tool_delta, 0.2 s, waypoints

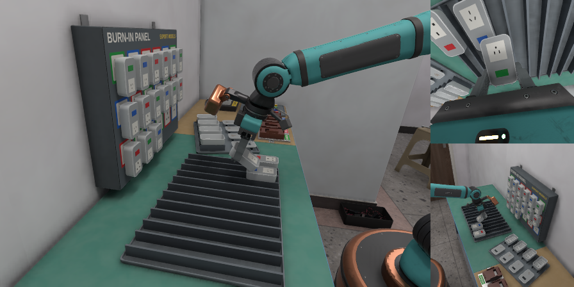R 84 315 694, -25 96 12, -26 5 -96, 53. Camera 437, 2 39 92, 100 -4 0

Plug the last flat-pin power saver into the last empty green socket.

R460468504503475504494
